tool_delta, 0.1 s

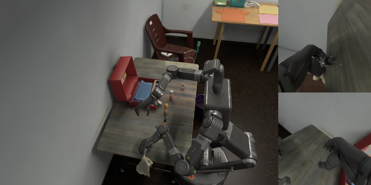R -24 1351 1114, -5 98 -20, -100 -4 4, 54, tips 15 13 124, 21 81 126, 4 81 125, -12 81 122, -28 83 109. L -16 1503 881, -18 88 -43, 97 24 8, 25, tips -1 -28 121, 21 -63 124, 5 -72 127, -12 -73 122, -27 -64 109. Base. Camera 2257, -3 71 71, 100 4 0

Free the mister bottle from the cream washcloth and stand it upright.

R500500500500500500499t500500500i500500500m500500500r500500500l500500500 L506504502500498501485t513461483i499519492m500517494r500505499l500499500
